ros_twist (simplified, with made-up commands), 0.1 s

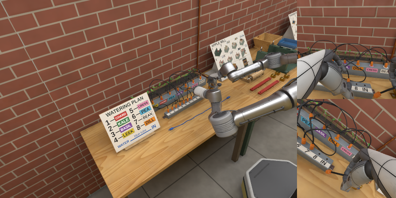R 698 107 109, 0 0 -100, 100 -1 0, 0, tips 18 43 123, 19 58 124, 7 49 68, -11 46 60. L 674 269 149, 45 -51 -73, -88 -40 -25, 18, tips 16 -26 122, 17 -75 124, 7 -47 80, -11 -44 71. Base. Camera -126 1153 1003, 70 -39 -60, -56 -82 -12

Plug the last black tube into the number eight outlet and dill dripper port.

right_twist: {linear: {x: 0.000, y: 0.000, z: 0.000}, angular: {x: 0.00, y: 0.00, z: 0.00}}
right_gripper: {position: 0.000}
right_thumb: {thumb_x: 0.000, thumb_y: 0.000, thumb_z: 0.000}
right_index: {index_x: 0.000, index_y: 0.000, index_z: 0.000}
right_middle: {middle_x: 0.000, middle_y: 0.000, middle_z: 0.000}
right_ring: {ring_x: 0.000, ring_y: 0.000, ring_z: 0.000}
left_twist: {linear: {x: -0.032, y: -0.129, z: -0.155}, angular: {x: 0.09, y: -0.11, z: -0.06}}
left_gripper: {position: 0.018}
left_thumb: {thumb_x: 0.000, thumb_y: 0.000, thumb_z: 0.000}
left_index: {index_x: 0.000, index_y: 0.000, index_z: 0.000}
left_middle: {middle_x: 0.000, middle_y: 0.000, middle_z: 0.000}
left_ring: {ring_x: 0.000, ring_y: 0.000, ring_z: 0.000}
cmd_vel: {linear: {x: 0.000, y: 0.000}, angular: {z: 0.00}}
